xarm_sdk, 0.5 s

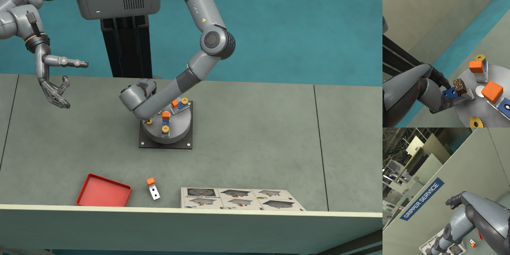R 517 -137 628, 47 85 -22, 81 -52 -28, 96, tips 17 -13 122, 29 106 123, 6 107 125, -13 41 83. L 347 64 163, 1 1 -100, 91 -42 0, 10, tips 16 -27 123, 25 -63 125, 6 -45 63, -14 -43 56. Camera 1108 42 1641, -38 10 -92, 15 99 5
right.set_servo_cartesian([517.2, -137.3, 627.8, -128.4, -69.4, 7.5])
right.set_gripper_position(850)
right.move_thumb(16.8, -12.7, 121.9)
right.move_index(29.1, 106.0, 123.5)
right.move_middle(5.6, 106.9, 124.6)
right.move_ring(-12.8, 41.0, 83.1)
left.set_servo_cartesian([347.2, 64.5, 163.4, 179.9, -0.4, 65.0])
left.set_gripper_position(91)
left.move_thumb(16.3, -27.3, 123.3)
left.move_index(25.0, -63.5, 125.1)
left.move_middle(5.6, -44.8, 63.4)
left.move_ring(-13.5, -42.5, 56.3)

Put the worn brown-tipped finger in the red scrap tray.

right.set_servo_cartesian([513.1, -130.4, 616.1, -133.6, -68.6, 15.1])
right.set_gripper_position(797)
right.move_thumb(16.8, -5.0, 123.8)
right.move_index(28.1, 98.0, 124.5)
right.move_middle(5.6, 98.4, 124.6)
right.move_ring(-12.9, 40.1, 67.1)
left.set_servo_cartesian([346.0, 63.5, 175.7, 179.9, -0.4, 65.0])
left.set_gripper_position(0)
left.move_thumb(18.8, -35.3, 121.8)
left.move_index(24.0, -55.0, 122.6)
left.move_middle(5.6, -44.8, 63.3)
left.move_ring(-13.4, -42.6, 56.2)
